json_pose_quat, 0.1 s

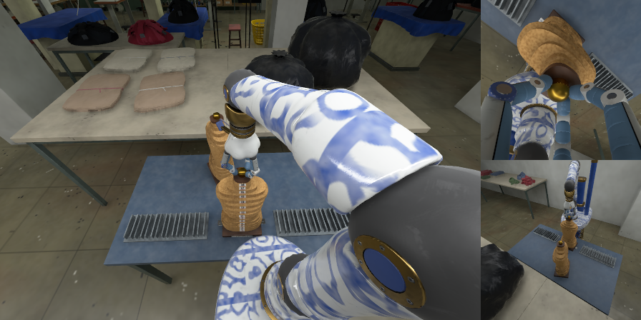R 351 95 380, 0 -1 -100, 10 -100 1, 22, tips 0 -21 146, 6 16 143, -15 13 146. Base. Head -7 49. Camera 18 141 808, 66 -8 -75, -12 -99 0
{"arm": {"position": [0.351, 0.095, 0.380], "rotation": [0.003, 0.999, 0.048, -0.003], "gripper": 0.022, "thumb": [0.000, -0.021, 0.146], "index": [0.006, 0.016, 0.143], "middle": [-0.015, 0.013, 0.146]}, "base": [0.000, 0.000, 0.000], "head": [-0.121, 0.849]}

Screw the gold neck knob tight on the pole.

{"arm": {"position": [0.349, 0.096, 0.381], "rotation": [0.003, 0.999, 0.049, -0.004], "gripper": 0.024, "thumb": [0.000, -0.022, 0.146], "index": [0.006, 0.017, 0.143], "middle": [-0.017, 0.014, 0.146]}, "head": [-0.119, 0.850]}
